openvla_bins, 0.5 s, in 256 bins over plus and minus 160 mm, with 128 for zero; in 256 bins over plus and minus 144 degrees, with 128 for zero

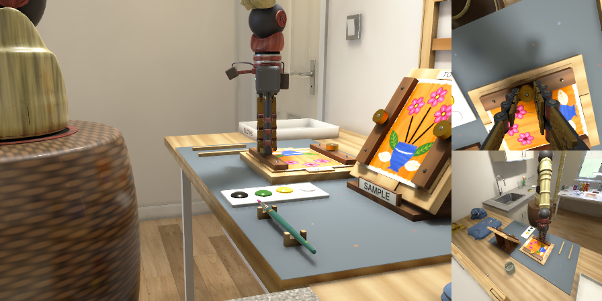R 96 -14 999, 2 98 21, 5 -21 98, 27. Base. Camera 270, -1 -98 -21

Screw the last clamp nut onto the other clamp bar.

128 128 128 129 180 140 0 128 128 128
